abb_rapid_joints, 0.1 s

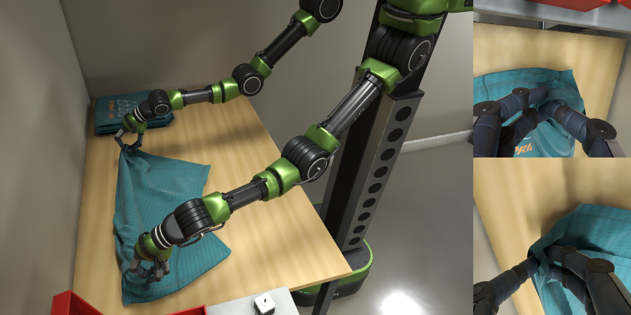R joints -4 41 50 -13 -32 -162, 843 -177 904, 34 0 -94, -94 9 -33, 2, tips 0 -20 143, 12 -1 145, -12 -1 145. L joints 17 43 49 27 -37 147, 825 404 920, 33 0 -94, 94 -3 33, 0, tips 0 -4 142, 12 -12 143, -12 -4 146. Torso joints 639. Base. Camera 736 921 1716, -22 -74 -64, -96 28 1
T_ROB_R: MoveAbsJ [-4.5,41.3,49.9,-13.3,-32.4,-162.1], vmax, fine, tool0;
T_ROB_R: g_MoveTo 2.0;
T_ROB_R: Set_thumb [0.0,-20.2,143.3];
T_ROB_R: Set_index [11.5,-0.8,144.6];
T_ROB_R: Set_middle [-11.5,-1.4,144.7];
T_ROB_L: MoveAbsJ [17.2,43.2,49.1,27.3,-37.2,147.3], vmax, fine, tool0;
T_ROB_L: g_MoveTo 0.0;
T_ROB_L: Set_thumb [0.0,-3.6,142.0];
T_ROB_L: Set_index [11.5,-12.1,143.0];
T_ROB_L: Set_middle [-11.5,-4.4,146.3];
Set_torso [638.7];
Set_base [0.0,0.0,0.0];

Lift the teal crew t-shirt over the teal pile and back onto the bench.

T_ROB_R: MoveAbsJ [-2.6,41.9,47.8,-14.3,-27.3,-161.3], vmax, fine, tool0;
T_ROB_R: g_MoveTo 0.0;
T_ROB_R: Set_thumb [0.0,8.4,128.5];
T_ROB_R: Set_index [11.5,-22.4,130.9];
T_ROB_R: Set_middle [-11.5,-22.8,131.4];
T_ROB_L: MoveAbsJ [15.0,43.0,48.9,28.0,-32.8,147.6], vmax, fine, tool0;
T_ROB_L: Set_thumb [0.0,-28.5,123.0];
T_ROB_L: Set_index [11.5,1.0,137.2];
T_ROB_L: Set_middle [-11.5,21.7,131.3];
Set_base [-0.2,0.0,0.0];
